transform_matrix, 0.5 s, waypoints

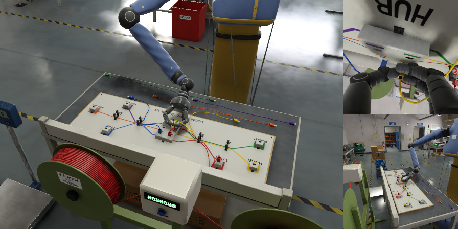R 761 -360 68, 86 -21 -47, 14 98 -17, 0, tips 0 -13 161, 15 -2 156, -15 16 162. Base. Camera 1975 -197 1184, -76 -10 -64, -13 99 0
matrix: -0.497 0.144 0.856 0.761 -0.075 0.975 -0.208 -0.360 -0.864 -0.167 -0.474 0.068; gripper: 0.000; thumb: 0.000 -0.013 0.161; index: 0.015 -0.002 0.156; middle: -0.015 0.016 0.162
base: 0.000 0.000 0.000

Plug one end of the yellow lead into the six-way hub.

matrix: -0.550 0.139 0.823 0.759 -0.061 0.977 -0.206 -0.360 -0.833 -0.164 -0.529 0.067; thumb: 0.000 0.007 0.148; index: 0.015 -0.009 0.151; middle: -0.015 -0.010 0.145
